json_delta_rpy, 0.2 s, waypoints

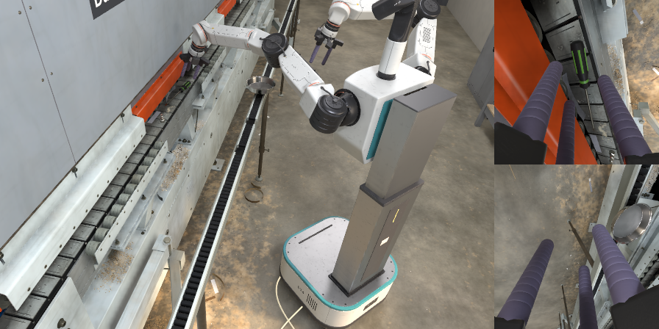R 502 -98 1130, 20 18 -96, -19 97 14, 60. L 882 381 1008, 34 18 -92, -73 -57 -38, 56. Camera -663 1108 1837, 62 -45 -64, -56 -83 4

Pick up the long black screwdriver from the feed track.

{"right": {"position": {"x": 0.5, "y": 0.0, "z": -0.2}}, "left": {"position": {"x": 1.7, "y": 1.3, "z": -5.8}, "rotation": {"roll": 0.0, "pitch": 0.1, "yaw": -0.2}}}
